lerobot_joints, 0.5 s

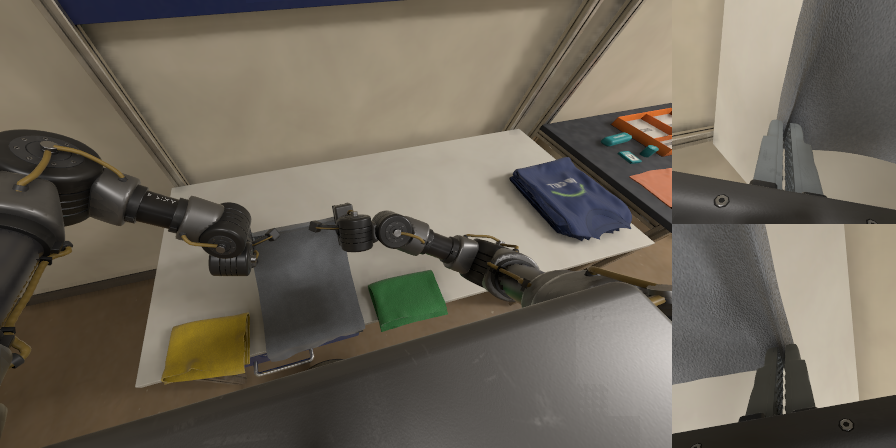R joints 32 27 -56 114 -26 -84 -4, 547 -133 1008, 71 0 -71, 71 0 71, 5. L joints 88 9 -129 111 -64 -59 104, 548 132 1009, 71 0 -71, -71 0 -71, 5. Torso joints 918. Base. Head -14 54. Camera 124 -18 1603, 56 -14 -81, -25 -97 0
{"right_j1.pos": 31.6, "right_j2.pos": 26.6, "right_j3.pos": -56.2, "right_j4.pos": 113.8, "right_j5.pos": -26.1, "right_j6.pos": -83.6, "right_j7.pos": -4.1, "right_grip.pos": 4, "left_j1.pos": 88.4, "left_j2.pos": 9.5, "left_j3.pos": -129.1, "left_j4.pos": 111.5, "left_j5.pos": -63.7, "left_j6.pos": -59.5, "left_j7.pos": 104.4, "left_grip.pos": 4, "t1.pos": 918.0, "forward.pos": 0.0, "left.pos": 0.0, "turn_left.pos": 0.0, "pan.pos": -14.2, "tilt.pos": 54.4}

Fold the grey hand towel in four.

{"right_j1.pos": 31.7, "right_j2.pos": 26.7, "right_j3.pos": -56.3, "right_j4.pos": 113.8, "right_j5.pos": -26.1, "right_j6.pos": -83.6, "right_j7.pos": -4.0, "right_grip.pos": 5, "left_j1.pos": 88.3, "left_j2.pos": 9.4, "left_j3.pos": -129.1, "left_j4.pos": 111.5, "left_j5.pos": -64.0, "left_j6.pos": -59.5, "left_j7.pos": 104.7, "left_grip.pos": 5, "t1.pos": 918.0, "forward.pos": 28.8, "left.pos": 0.0, "turn_left.pos": -0.1, "pan.pos": -14.3, "tilt.pos": 54.4}
